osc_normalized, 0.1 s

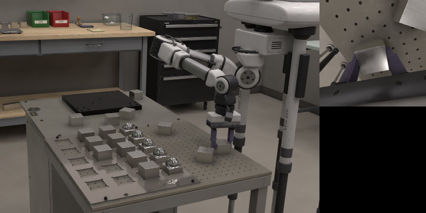R 491 217 26, 1 1 -100, 98 -20 1, 51. Base. Camera 1393 1458 619, -44 -85 -29, -89 45 4

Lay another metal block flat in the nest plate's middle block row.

[0.000, 0.000, 0.000, 0.000, 0.000, 0.000, 0.25, 0.000, 0.000, 0.000]
